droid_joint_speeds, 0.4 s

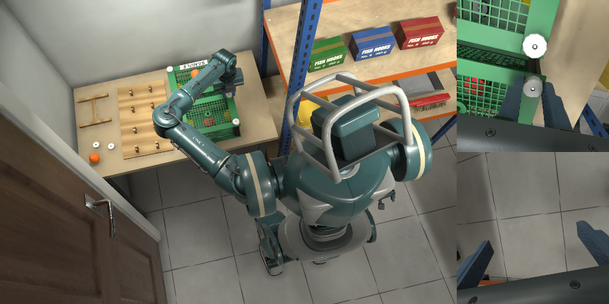R joints 22 34 -124 57 -131 32 -110, 56 -376 435, -29 -25 -92, -7 97 -24, 110. L joints 92 40 -101 91 91 -80 -129, 503 193 916, 0 0 -100, 0 -100 0, 25. Torso joints 396. Base. Camera -277 307 2205, 39 -4 -92, -23 -97 -5

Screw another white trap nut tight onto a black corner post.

[0.00, 0.00, 0.00, 0.00, 0.00, 0.00, 0.00, 0.00, 0.03, 0.01, 0.02, 0.01, 0.02, -0.03, 0.00, 0.69, 0.000, 0.000, 0.000, 0.000]
